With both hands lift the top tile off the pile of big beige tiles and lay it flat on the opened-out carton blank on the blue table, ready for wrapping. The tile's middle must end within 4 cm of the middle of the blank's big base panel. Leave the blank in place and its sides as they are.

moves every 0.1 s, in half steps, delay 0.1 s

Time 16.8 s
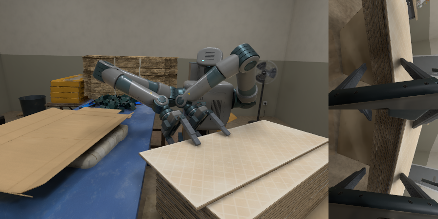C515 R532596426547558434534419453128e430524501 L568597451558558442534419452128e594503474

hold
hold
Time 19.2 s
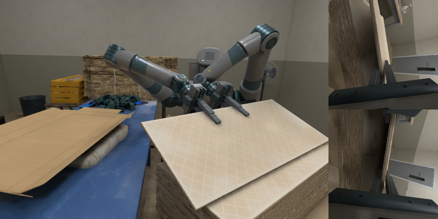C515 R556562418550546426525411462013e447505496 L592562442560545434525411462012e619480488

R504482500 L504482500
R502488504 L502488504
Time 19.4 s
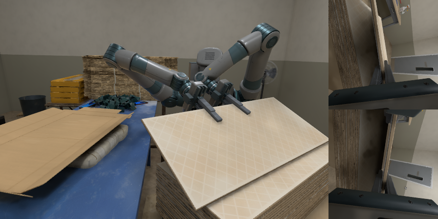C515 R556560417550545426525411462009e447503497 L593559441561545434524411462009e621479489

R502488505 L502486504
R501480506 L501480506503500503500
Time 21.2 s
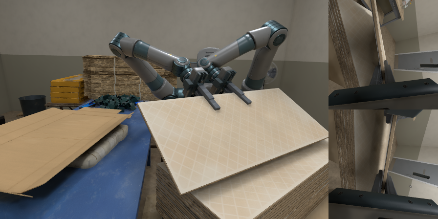C515 R552549418543553426525415454009e452491507 L590548439554552434525415454010e629476492

R410464520491542500500 L430458465489542496500e502500499
R402464521491544500500 L420456459489546496500e505504496
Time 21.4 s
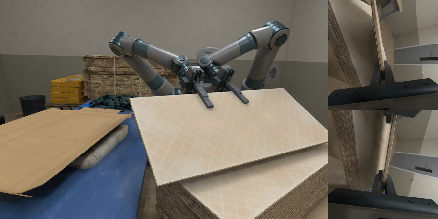C515 R545547419534553422521415451009e451490511 L585547436546553428520415451010e631476492

R402464521493546499500 L418456458490546498500e504508489
R403468523491546500500 L413460457490546498500e504510485
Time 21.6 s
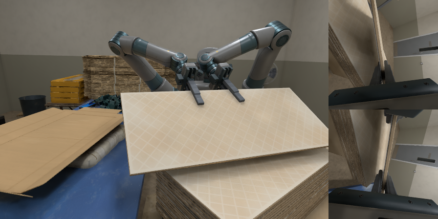C515 R537545421523554419513416448009e449489515 L579545432536553423513416448010e633476491

R406470524492546501500e491496528 L411462456489546500500e504514481
R408472525490546502500e487506515 L407466458489546500500e503516477
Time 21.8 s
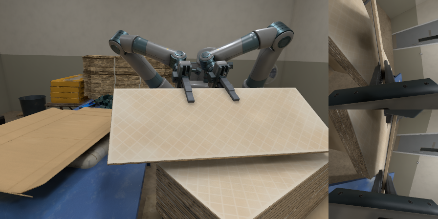C515 R528543423511554417506416446009e449487519 L572543428525554419506416446010e635478489

R409474527490546502500e492502512 L403468458489548500500e501520473
R409476527490546502500e501494513 L399470459488548503500e498524470
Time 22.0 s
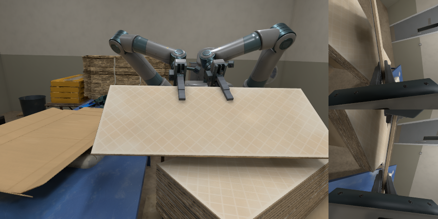C515 R520542424499555416498416445009e449487521 L564542424513554417498416445010e636479487

R412478528491546504500e499498507 L395470461488546503500e494526468
R413478530491544504500e495506498 L392472465489546505500e489530465
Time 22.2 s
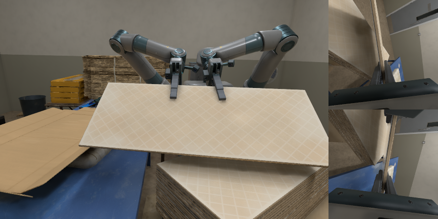C515 R512541426487555417490416446009e449486522 L556541419501554416490417446009e637482484

R413480532491544504500e497504497 L388474469489546505500e486532463
R414484534491544504500e498502496 L385474472489548505500e481534462
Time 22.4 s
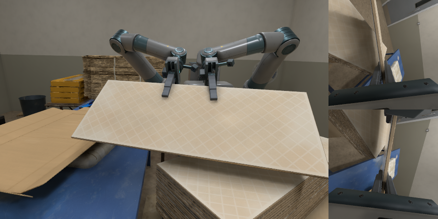C515 R505540429476555420483417447009e449486523 L547540415489555417483417447009e637484481

R416486537490546507500e494510487 L380476477487548506500e476538460
R418488541490546507500e496510486 L379480484488548507500e471542460
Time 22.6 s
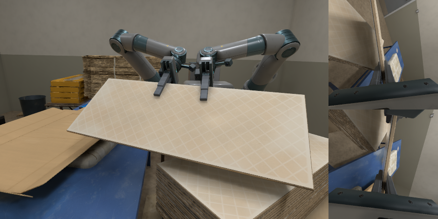C515 R497540431465556425476417450009e449486523 L537540412478555420476417450009e636487477

R418490543491546509500e502504490 L377482489488548507500e467546460
R422496546492544508500e507496497 L376488496489546509500e461548461
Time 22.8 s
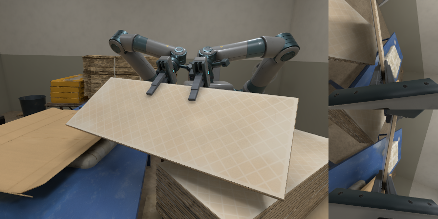C515 R490540434454555430469417454009e449486522 L527540410466555423469417454009e635491474

R424500551491544509500e510492498 L373490504489546509500e456550460
R427502558491546510500e514488496 L372494513490548511500e454552461
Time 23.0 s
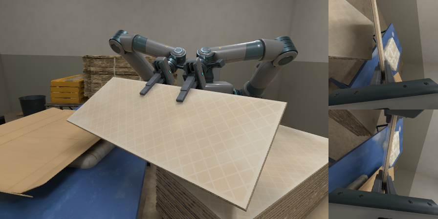C515 R483541437445555437463417459009e449486522 L516541408456555429463417459009e631495471

R432504563491546510500e515488494 L374496521490548511500e451556463
R435506566492546512500e523482497 L375498529490548513500e448558466
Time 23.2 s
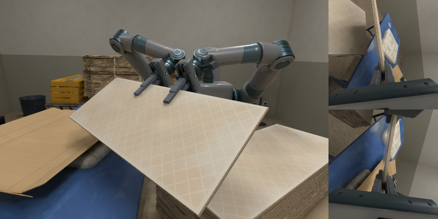C515 R477543442437555445458416465009e450486522 L506543408446555436458417465009e627499467

R439508571493546514500e528480499 L376498537491546515500e444560468
R445510574493546514500 L378502545491546515500e441562471
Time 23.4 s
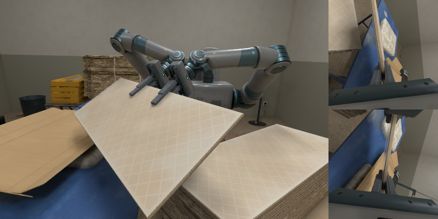C515 R471544447429554455454416471009e451485522 L495544410437554444454416471009e623504464

R450514579496546515500 L382504554491548515500e439570470
R456522583496546515500 L385512562492548517500e439576470
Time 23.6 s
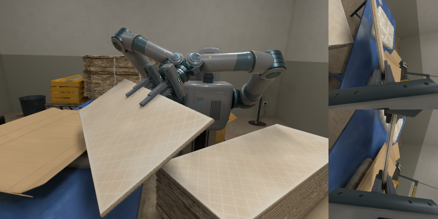C515 R466547453423554465451416478009e452483523 L485547413430554453451416478009e618509462

R460530583497546517500 L388520569493546518500e436588469
R466538585497546517500 L394528576495546518500e434600470
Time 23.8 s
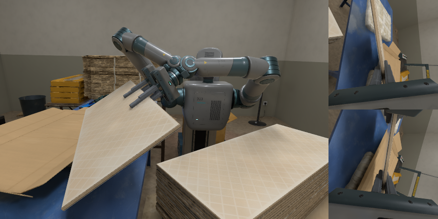C515 R462550460419553476449415485009e453483522 L475550417423553464449416485009e612515460

R470544585499546518500 L398536580496546519500e433612473
R476548583499544518500 L406540583497544519500e432616480
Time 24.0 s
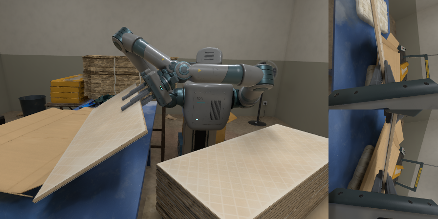C515 R459554466416552487448415493009e454483520 L466554423419552475448415492009e607522457

R478550580501542517500 L414540582498540521500e433618486
R483542571501536517500 L427534576497534519500e438606494
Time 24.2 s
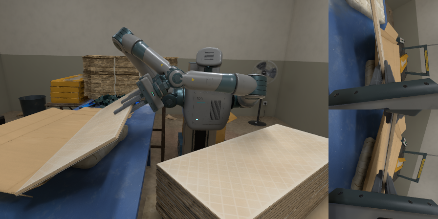C515 R457560473414551498449414500009e455483518 L458560429415551486448414499009e601532456

R487534560503530516500 L440526568499528518500e450592500
R493514544503522516500 L458512554499520518500e461574500
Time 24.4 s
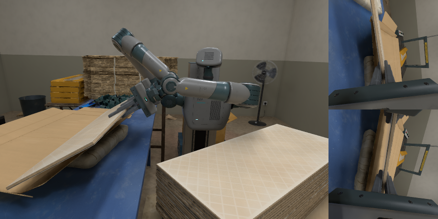C515 R455565478414551507450414505009e455485515 L452565434414550495450414505009e595540455

R499502531505514515500 L471502539501514517500e477552502
R501492517 L485490524
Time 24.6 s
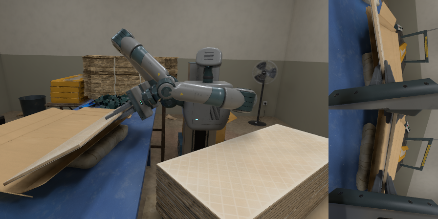C515 R454568482415550513450414508009e455485513 L448568438413550501450414508009e590546456

R502488510502502514500
hold
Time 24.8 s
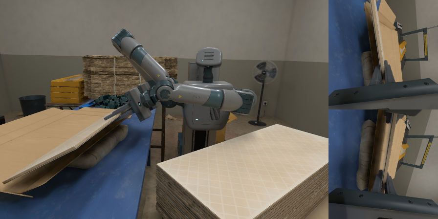C515 R454568483415550516451413508009e455486512 L447569439413549503451413508010e589548456

L498478510
hold
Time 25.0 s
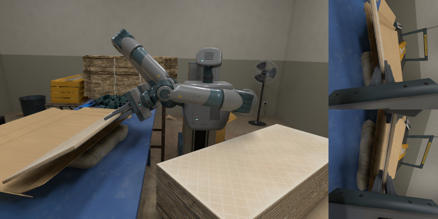C515 R454568483415550515451413509009e455486512 L447569439413549502451413508009e589548456

hold
R504492505 L500488509
R504502505 L500498509
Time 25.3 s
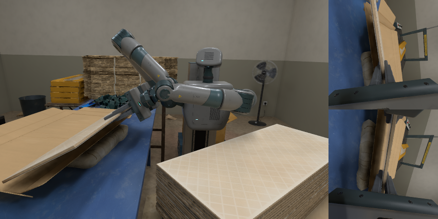C515 R454568483415550515451413509009e455486512 L447569440413549502451413508010e589548456

R504514505 L501510508
R505520502 L501516506
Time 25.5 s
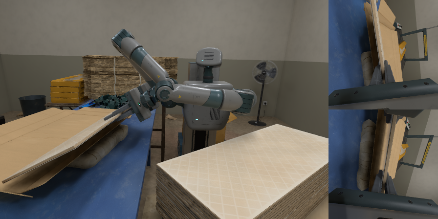C515 R454569483414549515451413509009e455486511 L447569440413549502451413508010e589548456

R505520502 L501516506
R505516502 L501512506
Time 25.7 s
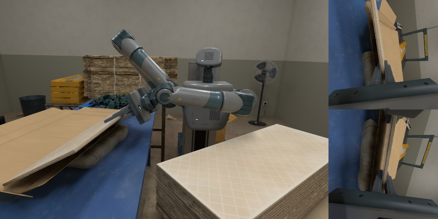C515 R454572483414549515452413509009e456487509 L447572440413549502452413508010e589550456

R504512505 L501510508
R504510505 L501508508
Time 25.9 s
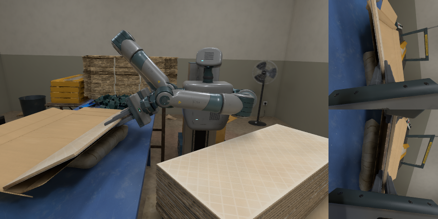C515 R454576483414549515452413509009e457488505 L447575439412548502452413509009e590553455

R504508505 L501508508
R505506502 L501508506e501524497
